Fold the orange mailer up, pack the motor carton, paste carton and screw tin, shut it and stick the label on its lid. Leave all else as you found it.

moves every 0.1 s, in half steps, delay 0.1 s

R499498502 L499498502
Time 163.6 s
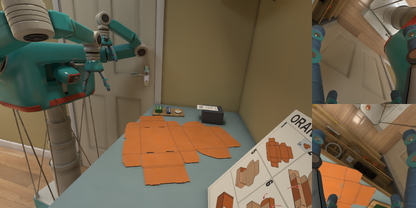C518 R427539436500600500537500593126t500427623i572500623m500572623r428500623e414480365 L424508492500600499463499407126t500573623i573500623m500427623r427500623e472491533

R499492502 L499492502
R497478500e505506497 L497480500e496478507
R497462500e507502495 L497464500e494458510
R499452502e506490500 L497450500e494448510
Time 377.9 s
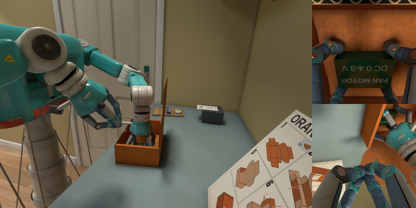C518 R473541340550579536555439558000t500495622i509500623m500506624r491500624e404521266 L488586379500600500438500578077t500545623i545500623m500455623r455500623e465527448

L494418500
L493400502
L491400511
L493422542
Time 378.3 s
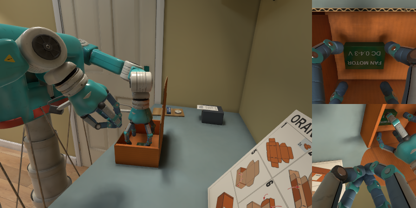C518 R473541340550579536554439558000t500495622i509500623m500506624r491500624e404521266 L487572379500600500438500578077t500545623i545500623m500455623r455500623e468521449

L497446574
L498472597
L499488608
L497494611e499500608
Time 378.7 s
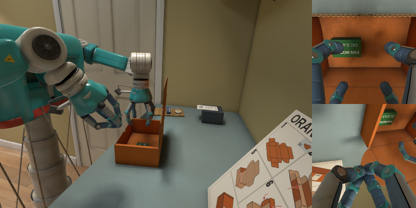C518 R473542340550579536554439558000t500495622i509500623m500506624r491500624e404521266 L486559393500600499438501578077t500545623i545500623m500455623r455500623e472517464

L498494612e495478610
L499496611e486476607
R500500503499502502500 L505496610e477484602
R507512519491504511500 L515498608
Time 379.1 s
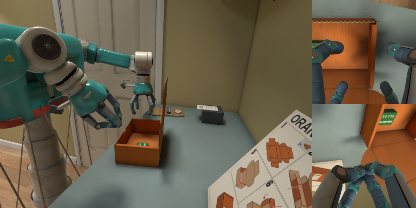C518 R473541340550579536554439558000t500495622i509500623m500506624r491500624e404521266 L487559418500600499438501578077t500545623i545500623m500455623r455500623e471515488

R515520534479508519500 L526498604502498501500
R519524543474510520500 L538500602502496501500
R519526543473510522500 L547500599500496500500
R518528540475510523500 L551500597500496500500
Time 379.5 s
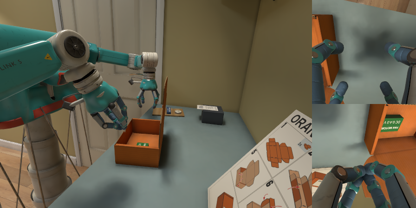C518 R476546346542588523564453561000t500495622i509500623m500506624r491500624e418521275 L493559441500600500437500577077t500545623i545500623m500455623r455500623e464512508

R517526538475510523500 L552502596
R518530540473508522500 L551506597500496500500
R521534540472508520500 L548510597
R521538537470506519500e550486583 L538516599
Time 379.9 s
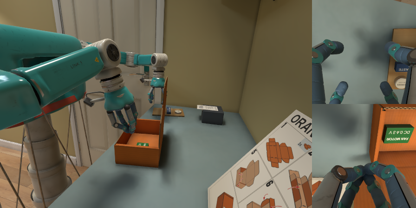C518 R481553354526596503575478563000t500495622i509500623m500506624r491500624e433519291 L505560463500600499435500576077t500545623i545500623m500455623r455500623e458510518

R522542535470506519500e546474582 L533522603
R522542532473506519500e538472581 L526528602
R522538530474504517500e533474584 L521528595
R514522517484502510500e520482557 L511516557
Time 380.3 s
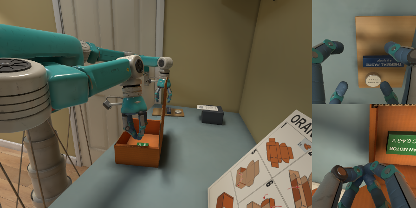C518 R486563361510598481579504561000t500495622i509500623m500506624r491500624e444514309 L513565485500600499434500575077t500545623i545500623m500455623r455500623e452509525

L501504520
hold
hold
R499496502500500500500 L500498500500498500500
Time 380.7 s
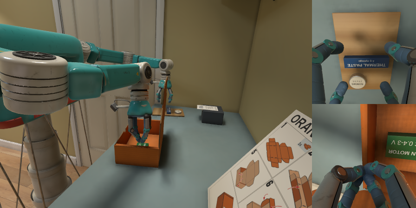C518 R487566363505596473579512560000t500495622i509500623m500506624r491500624e446512316 L514568492500600500434500575077t500545623i545500623m500455623r455500623e450509526

hold
R499502502i494500497
R499512507 L497496500
R498518509r507500497
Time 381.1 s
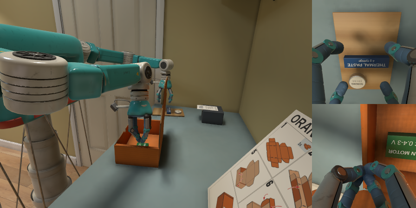C518 R488566363505596473579512560000t500495622i509500623m500506624r491500624e446512316 L515568492500600500434500575077t500545623i545500623m500455623r455500623e450509526

R499516504
R499514502
R497512500
R497516500
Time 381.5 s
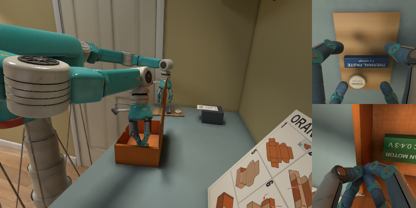C518 R488570364506596473579512560000t500495622i509500623m500506624r492500624e446514318 L514567492500600500434500575077t500545623i545500623m500455623r455500623e450509526

R497520500
R497522500r506500498
Rt500506496i490500495m500489494r510500495
R497520500t500512493i481500489m500480488r520500489
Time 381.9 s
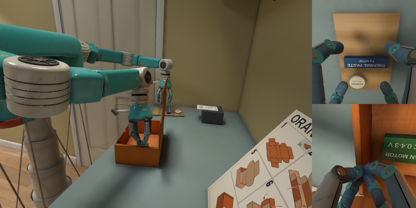C518 R488570365506596473580511559000t500495622i509500623m500506624r492500623e446514318 L514567493500600500434500575077t500545623i545500623m500455623r455500623e450509526

Rt500517489i475500483m500474481r527500482
hold
Rt500517490i476500483
R496520502r527500483
R496524502i476500483
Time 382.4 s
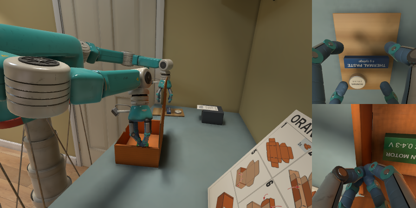C518 R488570364507596472580512559000t500497622i507500623m500505624r493500623e446514318 L514567493500600500434500575077t500545623i545500623m500455623r455500623e450509526

R496528502
R496532502t500517489r527500482
hold
Ri475500483r528500482
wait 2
R496532499
R495530496
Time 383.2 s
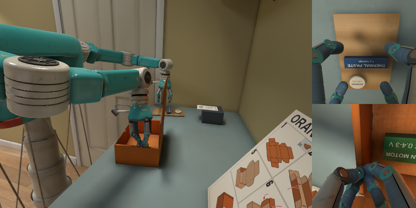C518 R488570364507596472580511559000t500497622i507500623m500505624r493500623e446514318 L514567493500600500434500575077t500545623i545500623m500455623r455500623e450509526

R495526493
R495518493
R494510495
R495500496
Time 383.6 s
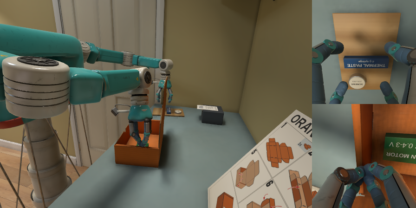C518 R488570364507596473580511560000t500497622i507500623m500505624r493500623e446514317 L514568493500600500434500575077t500545623i545500623m500455623r455500623e450509526

R495484496
R497470497t500518489
R497474500r528500480
R499488502
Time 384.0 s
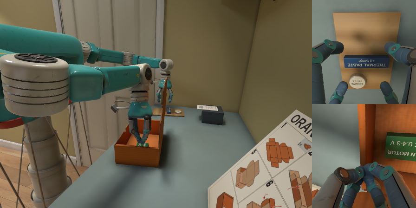C518 R488567364505596473579512560000t500497623i507500623m500505624r493500624e446513317 L514567492500600500434500575077t500545623i545500623m500455623r455500623e450509526

hold
hold
R488472487514498491500t500515490i478500485m500478484r525500483 L513514501t500496500i496500500m500504500r504500500
R475448471526496483500t500508495i488500493m500488492r514500492 L526530501t500495500i495500500m500505500r505500500
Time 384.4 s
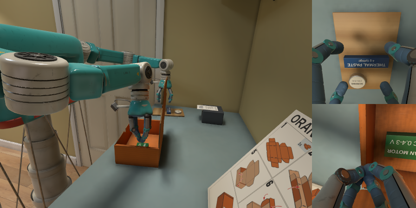C518 R487566364506597475579511560000t500497623i507500623m500505624r493500624e446512317 L515568493500600500434500575077t500545623i545500623m500455623r455500623e450509526

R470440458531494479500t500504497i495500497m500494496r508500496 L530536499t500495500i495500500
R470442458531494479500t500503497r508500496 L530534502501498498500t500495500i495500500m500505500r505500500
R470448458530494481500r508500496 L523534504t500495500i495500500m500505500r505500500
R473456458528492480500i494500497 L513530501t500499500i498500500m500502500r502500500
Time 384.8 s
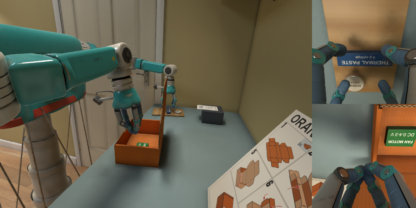C518 R482553356523597498576483563000t500495623i509500624m500506624r492500625e438510296 L522576493500600500433500574065t500539623i540500623m500460623r460500623e455514521

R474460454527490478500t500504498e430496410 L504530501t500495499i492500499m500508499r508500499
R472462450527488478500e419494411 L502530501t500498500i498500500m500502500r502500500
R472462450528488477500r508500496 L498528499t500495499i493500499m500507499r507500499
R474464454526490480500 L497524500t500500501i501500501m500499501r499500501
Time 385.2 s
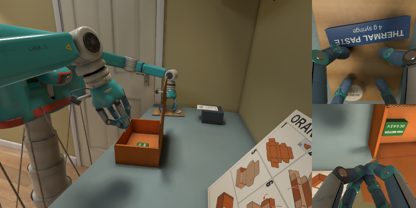C518 R476545346538590520566458562000t500495623i509500624m500506624r492500625e423509276 L523583493500600500433500574056t500535623i535500623m500466623r465500623e456518518

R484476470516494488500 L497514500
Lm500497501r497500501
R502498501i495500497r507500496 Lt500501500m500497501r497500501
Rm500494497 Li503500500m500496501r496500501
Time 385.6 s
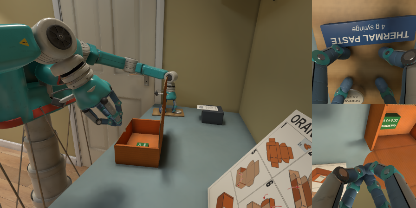C518 R474540341545584530560447560000t500495623i509500624m500506624r492500625e410509266 L523585493501600500433500574055t500535623i534500623m500467623r467500623e456519517

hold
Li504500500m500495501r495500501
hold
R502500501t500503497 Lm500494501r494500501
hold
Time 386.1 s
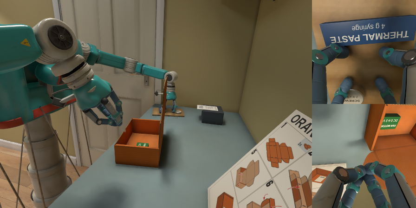C518 R474541341545585530560447560000t500495623i509500623m500506624r492500625e410509267 L523585493501600500433500574056t500536623i536500623m500466623r466500623e456519517

Lm500494501r494500501
Lm500494501
Lr494500501
L496488502i500500501
L495458503
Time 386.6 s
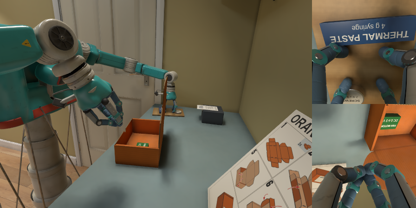C518 R474541341544585530560447560000t500495622i509500623m500506624r492500625e410509267 L523585493501600500433500574059t500536623i537500623m500464623r464500623e456519517

L480442504499498502500i499500500m500499500r500500501
Rr506500496 L452456506499492502500m500503500r503500500
L440488509500490500500r504500499
L447516509500492500500i499500500r503500499
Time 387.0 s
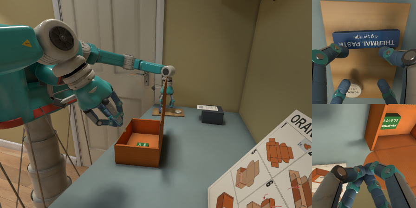C518 R474541341544585530560447560000t500495622i509500623m500506624r492500624e410509267 L516577494500600500430500572061t500536623i536500623m500462624r462500624e452515523

L465536504500494500500
L484546500
L496536499
L499516502
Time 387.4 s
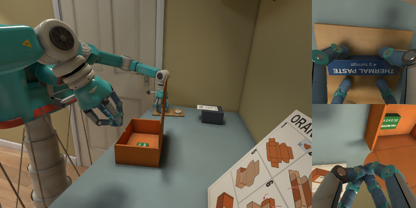C518 R474541341544585530560447560000t500495622i509500623m500506624r491500624e410509267 L510585495500600500428500569059t500536623i536500623m500463624r464500623e447517528

hold
hold
Rr506500497
Lt500492500i491500500m500508500r508500500
Lt500488500i488500500m500512500r511500500
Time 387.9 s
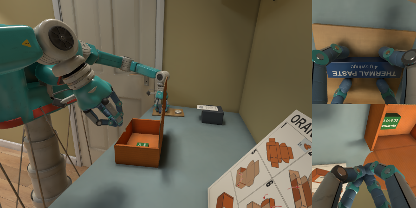C518 R474541341545585530560447560000t500495622i509500623m500506624r491500624e410509267 L511585495501600500428501569058t500536623i536500623m500464623r464500623e447518528

Lt500488500i487500500m500512500r512500500
Lt500488500i487500500m500513500r512500500
Lt500490500i487500500m500513500
Lt500497498i495500498m500505498r504500498
